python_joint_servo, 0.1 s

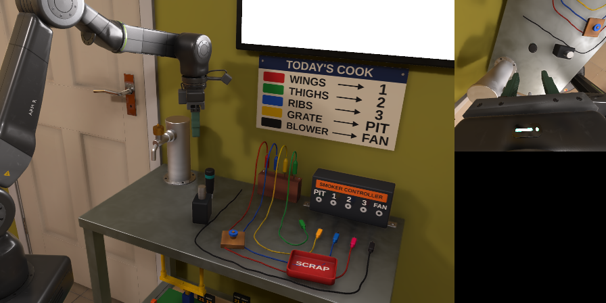R joints 37 37 64 0 78 45, 470 -393 213, 0 0 -100, -99 -15 0, 47. Torso joints 385. Camera -612 -515 596, 92 3 -38, 4 -100 1
arm.servo_j([0.647, 0.649, 1.124, -0.004, 1.368, 0.778])
arm.gripper.move(0.047)
torso.move(0.385)

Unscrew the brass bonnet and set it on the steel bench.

arm.servo_j([0.618, 0.614, 1.111, -0.004, 1.417, 1.216])
